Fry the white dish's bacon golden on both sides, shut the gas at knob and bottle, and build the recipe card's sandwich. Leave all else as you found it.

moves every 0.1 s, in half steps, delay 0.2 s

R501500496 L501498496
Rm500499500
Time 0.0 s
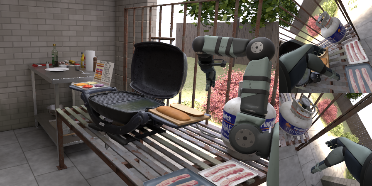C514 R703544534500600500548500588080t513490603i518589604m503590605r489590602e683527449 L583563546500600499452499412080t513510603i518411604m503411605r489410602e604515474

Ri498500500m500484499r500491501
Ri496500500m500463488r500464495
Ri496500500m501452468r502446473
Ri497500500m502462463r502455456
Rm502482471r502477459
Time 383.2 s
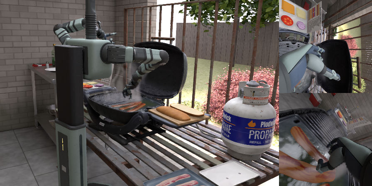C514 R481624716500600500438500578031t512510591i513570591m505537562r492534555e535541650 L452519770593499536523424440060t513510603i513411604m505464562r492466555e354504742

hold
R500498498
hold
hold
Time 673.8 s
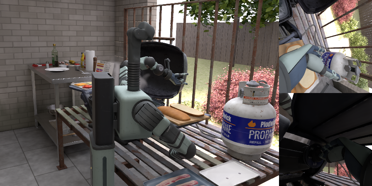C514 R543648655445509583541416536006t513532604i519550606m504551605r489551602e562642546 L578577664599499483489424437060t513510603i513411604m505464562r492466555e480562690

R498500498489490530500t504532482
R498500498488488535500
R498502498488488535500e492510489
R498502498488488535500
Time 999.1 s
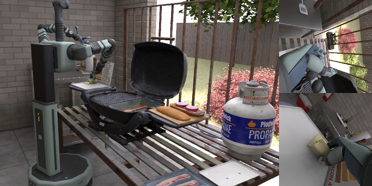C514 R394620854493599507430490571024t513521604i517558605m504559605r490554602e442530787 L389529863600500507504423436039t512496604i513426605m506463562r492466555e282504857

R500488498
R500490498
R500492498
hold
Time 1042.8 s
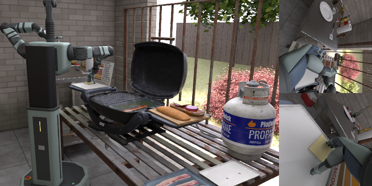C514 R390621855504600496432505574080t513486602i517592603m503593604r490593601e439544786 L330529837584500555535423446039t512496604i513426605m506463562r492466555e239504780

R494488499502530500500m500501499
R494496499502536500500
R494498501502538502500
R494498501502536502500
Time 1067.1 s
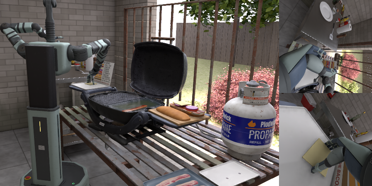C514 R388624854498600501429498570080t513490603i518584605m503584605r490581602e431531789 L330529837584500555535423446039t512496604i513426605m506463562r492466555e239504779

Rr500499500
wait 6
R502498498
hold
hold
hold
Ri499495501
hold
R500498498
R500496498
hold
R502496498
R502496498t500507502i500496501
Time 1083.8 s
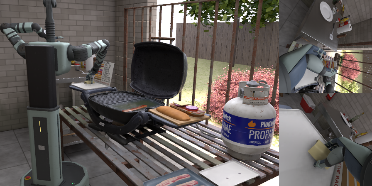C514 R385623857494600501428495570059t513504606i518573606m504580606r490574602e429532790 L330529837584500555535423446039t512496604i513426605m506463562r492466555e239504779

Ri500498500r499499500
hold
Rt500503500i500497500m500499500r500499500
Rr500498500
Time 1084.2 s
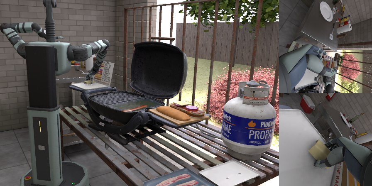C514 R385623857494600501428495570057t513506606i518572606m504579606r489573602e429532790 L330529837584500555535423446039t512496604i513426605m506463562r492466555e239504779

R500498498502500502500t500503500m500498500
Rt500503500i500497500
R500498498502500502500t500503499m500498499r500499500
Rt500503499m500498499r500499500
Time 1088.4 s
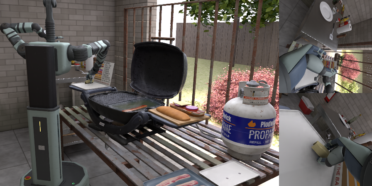C514 R385623858492600504429492569030t513518604i518558605m503563605r490556602e430533790 L330529837584500555535423446039t512496604i513426605m506463562r492466555e239504779

R500490498
R499490496
R499488496
R502486498
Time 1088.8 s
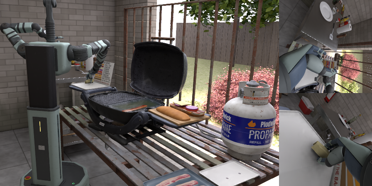C514 R385621858492600504428492569029t513518604i518558605m503562605r490556602e430532790 L330529837584500555535423446039t512496604i513426605m506463562r492466555e239504779

R502486500
R500488498
hold
hold
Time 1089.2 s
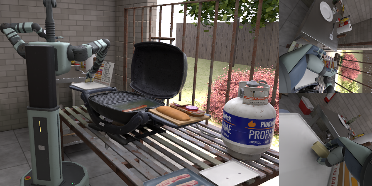C514 R385619858492600504429492569029t513518604i518558605m503562605r490556602e431530789 L330529837584500555535423446039t512496604i513426605m506463562r492466555e239504779

R502498498
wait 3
R500488498
R500478498
R500468498
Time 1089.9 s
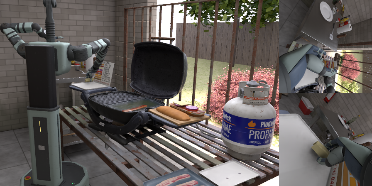C514 R385619858492600504429492569030t513518604i518558605m503562605r490556602e431529789 L330529837584500555535423446039t512496604i513426605m506463562r492466555e239504779

R501460494500502500500
R513458482500512500500
R525466467498522500500e531468468
R535476456498530498500e538474463
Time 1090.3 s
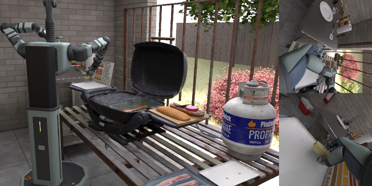C514 R385611857492600504430492571029t513518604i518558605m503562605r490556602e433523786 L330529837584500555535423446039t512496604i513426605m506463562r492466555e239504779

R538484451498534498500e536476461
R540490451498534498500
R540492451498536498500
R538492451498536498500
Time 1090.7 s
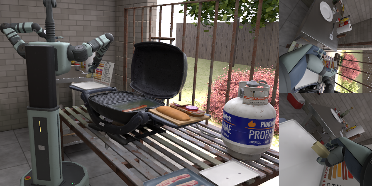C514 R394607847494600504450494587029t513518604i518558605m503562605r490556602e441517777 L330529837584500555535423446039t512496604i513426605m506463562r492466555e239504779

R538490449498534498500
R538490449496534499500
R538492451495536497500
R538490451497536496500
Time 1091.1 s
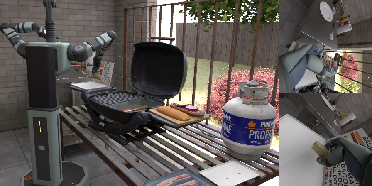C514 R401605837496600504472495596029t513518604i518558605m503562605r490556602e446513769 L330529837584500555535423446039t512496604i513426605m506463562r492466555e239504779

R538490451498536498500
R538490451498534498500
R538490451497534496500
R536490451498534498500
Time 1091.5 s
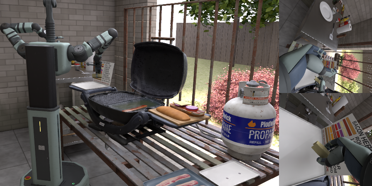C514 R410604827498600502499497600029t513518604i518558605m503562605r490556602e448509763 L330529837584500555535423446039t512496604i513426605m506463562r492466555e239504779

R535492454498534498500
R528494463498528498500
R520494472498518498500
R510496486498510498500e500498500
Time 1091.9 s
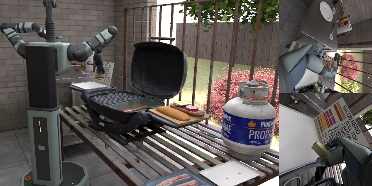C514 R417602817500600501524499597029t513518604i518558605m503562605r490556602e448504759 L330529837584500555535423446039t512496604i513426605m506463562r492466555e239504780

Re503504504
R500500498500500500500
hold
hold
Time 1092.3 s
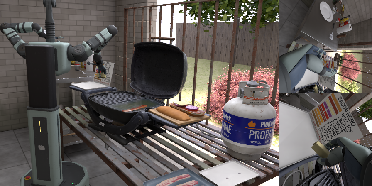C514 R419601815500600500530500595029t513518604i518558605m503562605r490556602e448505759 L330529837584500555535423446039t512496604i513426605m506463562r492466555e239504780

hold
hold
R498498498
hold
R498500498
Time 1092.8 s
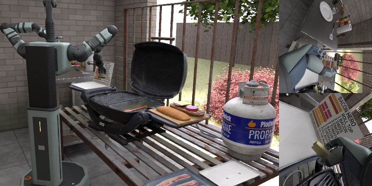C514 R419602815500600500530500595029t513518604i518558605m503562605r490556602e448505759 L330529837584500555535423446039t512496604i513426605m506463562r492466555e239504780

hold
hold
hold
R500498498 B500499499
B498494496
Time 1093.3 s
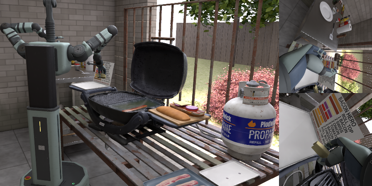C514 R419602815500600500530500595029t513518604i518558605m503562605r490556602e448505759 L330529837584500555535423446039t512496604i513426605m506463562r492466555e239504780

B496488492
B494481488
B492475485
B490469481
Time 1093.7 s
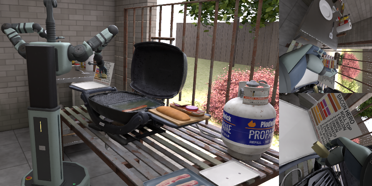C514 R425601811501600500532500595029t513518604i518558605m503562605r490556602e453505754 L336529835585500553533423446039t512496604i513426605m506463562r492466555e245504779

B489463477
B487458473
B485454470
B483449467
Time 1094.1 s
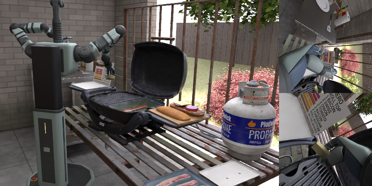C514 R446602797500600500538500592029t513518604i518558605m503562605r490556602e470505739 L359529827588500547530423443039t512496604i513426605m506463562r492466555e264504778

B482445465
B480442463
B479439461
B479436460
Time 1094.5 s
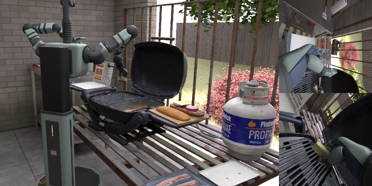C514 R480602770500600500549500587029t513518604i518558605m503562605r490556602e493504713 L397529810593500536523423440039t512496604i513426605m506463562r492466555e292504774

B478435459
B477434457
B477433457
B478433457
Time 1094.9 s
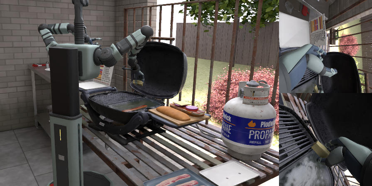C514 R512602736500600500560500580029t513518604i518558605m503562605r490556602e517504679 L435529787597500524515423438039t512496604i513426605m506463562r492466555e326504764

B478434457
B478435458
B478436460
B479439461
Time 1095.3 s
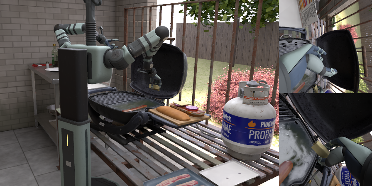C514 R539602699500600500570500572029t513518604i518558605m503562605r490556602e538504641 L470529759599500511507423436039t512496604i513426605m506463562r492466555e359504751

B481442463
B482446465
B484450468
B485454471
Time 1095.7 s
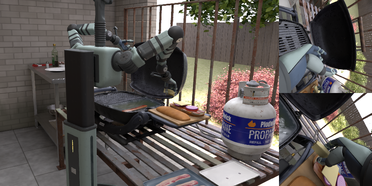C514 R559602664500600500577500564029t513518604i518558605m503562605r490556602e551505606 L497529731600500500500423436039t512496604i513426605m506463562r492466555e386504735

B487459474
B488465477
B490470481
B493476485
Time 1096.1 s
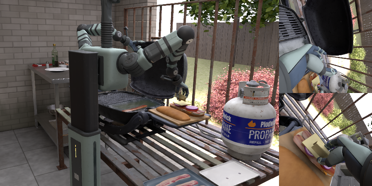C514 R569602641500600500581500558029t513518604i518558605m503562605r490556602e558504580 L512529712600500493496423436039t512496604i513426605m506463562r492466555e404504722

B495482489
B497489492
B498495496
hold
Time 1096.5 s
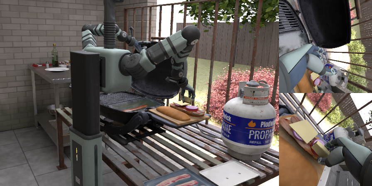C514 R574602628500600500584500555029t513518604i518558605m503562605r490556602e561504568 L519529702599500489493423436039t512496604i513426605m506463562r492466555e412504716

hold
hold
hold
hold
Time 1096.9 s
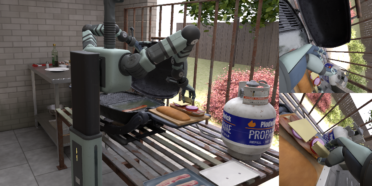C514 R574602629500600500584500555029t513518604i518558605m503562605r490556602e561505567 L519529702599500489493423436039t512496604i513426605m506463562r492466555e412504716

R514500510
R526502524
R532504533502500498500
R534504535
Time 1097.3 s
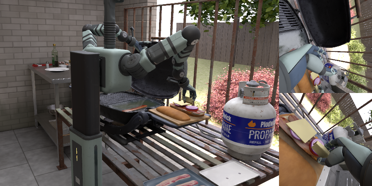C514 R577602631500600500584500555030t513518604i518558605m503562605r490556602e561505569 L519529702599500489493423436039t512496604i513426605m506463562r492466555e412504716

R534504533
R531506529
R524512520
R514520512
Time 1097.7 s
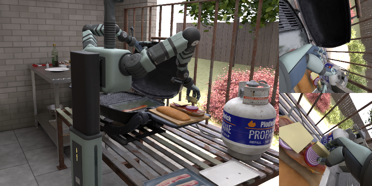C514 R585604638501600501584499555030t513518604i518558605m503562605r490556602e563507575 L519529702599500489493423436039t512496604i513426605m506463562r492466555e412504716

R505524505
R500520500
R498512498
hold
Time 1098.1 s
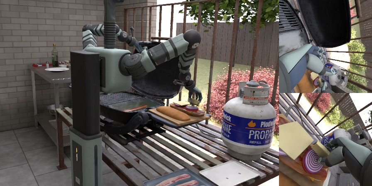C514 R587608640501600501584499555030t513518604i518558605m503562605r490556602e564510578 L519529702599500489493423436039t512496604i513426605m506463562r492466555e412504716

hold
hold
R497500496t500499500i500501500m500501500r500501500
R495502495t500495501i500506501m500505501r500507501
R493504495t500491501i500511501m500508501r500513500
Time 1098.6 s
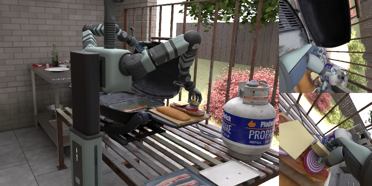C514 R587609640501600501584499555030t513518604i518558605m503562605r490556602e565511578 L519529702599500489493423436039t512496604i513426605m506463562r492466555e412504716

R493504495t500491500i500512500m500509500r500513500
R493504495t500493500r500510499
R495504495
Rm500501500r500503500
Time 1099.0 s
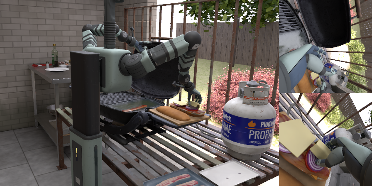C514 R585610639501600501584499555050t513508605i518570605m503571605r489569602e565511578 L519529702599500489493423436039t512496604i513426605m506463562r492466555e412504716

hold
hold
hold
R498498498t500497500i500504500m500504500r500504500
